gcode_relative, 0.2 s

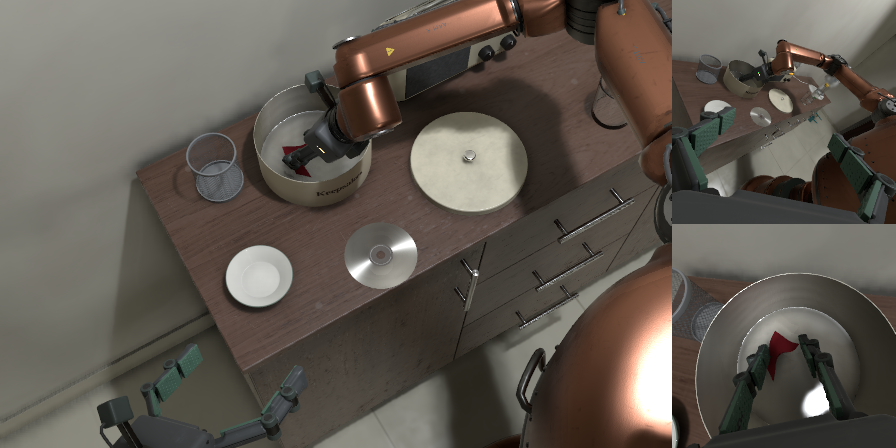R 628 -445 32, 50 -18 -85, -34 -94 0, 50. L 532 23 337, -23 -89 -39, -92 7 38, 138. Camera 322 265 1255, 16 -42 -89, -96 -27 -4

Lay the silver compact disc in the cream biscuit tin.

T1 G91 G1 X-2.3 Y0.2 Z31.1 A4.3 B-0.9 C-2.6 S30.0
